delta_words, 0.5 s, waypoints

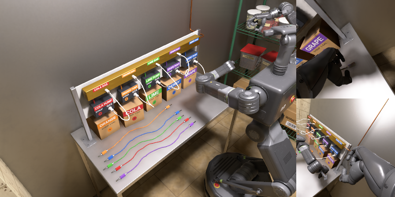R 653 645 1433, -46 88 -12, -86 -41 30, 18, tips 17 24 106, 17 70 108, 6 44 74, -10 40 66, -21 39 59. L 445 1056 1415, 1 100 1, 72 0 -69, 18, tips 17 -24 106, 17 -70 108, 6 -44 74, -10 -40 66, -21 -39 60. Base. Camera 1103, -4 64 77, 100 6 0

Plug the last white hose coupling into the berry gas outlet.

R right 0 open 1t500500500i500501499m500500500r500500500l500500499 L left 7 down 28 away 4 tipnear 6 ccw 5 tipleft 5 close 1t500500500i500500500m500500500r500500500l500500500 B500500500
